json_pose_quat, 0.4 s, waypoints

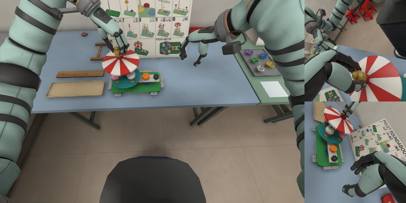R 513 -120 179, 0 0 -100, 71 71 0, 35, tips 12 15 105, 20 63 105, 5 63 105. L 542 129 188, 0 -1 -100, 35 94 -1, 21, tips 12 -22 104, 20 -55 105, 5 -55 105. Base. Head 1 46. Camera 215 2 438, 46 1 -89, 2 -100 0
{"right": {"position": [0.513, -0.120, 0.179], "rotation": [0.001, -0.383, -0.924, 0.000], "gripper": 0.035, "thumb": [0.012, 0.015, 0.105], "index": [0.020, 0.063, 0.105], "middle": [0.005, 0.063, 0.105]}, "left": {"position": [0.542, 0.129, 0.188], "rotation": [0.000, -0.180, -0.984, 0.004], "gripper": 0.021, "thumb": [0.012, -0.022, 0.104], "index": [0.020, -0.055, 0.105], "middle": [0.005, -0.055, 0.105]}, "base": [0.000, 0.000, 0.000], "head": [0.017, 0.803]}

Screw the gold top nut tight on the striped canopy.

{"right": {"position": [0.512, -0.120, 0.179], "rotation": [0.001, -0.383, -0.924, -0.001]}, "left": {"position": [0.541, 0.128, 0.188], "rotation": [0.004, 0.178, -0.984, -0.001], "gripper": 0.026, "thumb": [0.013, -0.019, 0.105], "index": [0.020, -0.058, 0.105], "middle": [0.005, -0.058, 0.105]}}
